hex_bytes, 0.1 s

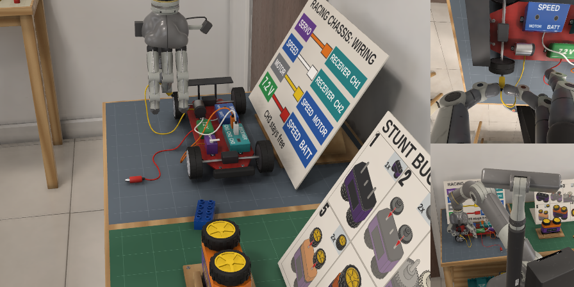R -115 567 1272, -4 100 -1, 16 0 -99, 5, tips 0 -16 158, 30 95 176, 0 12 160, -30 95 176. Camera 1456, 0 49 87, 100 0 0

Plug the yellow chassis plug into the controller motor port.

8218017E58048177FFFF0800800800800800800800800800800800800
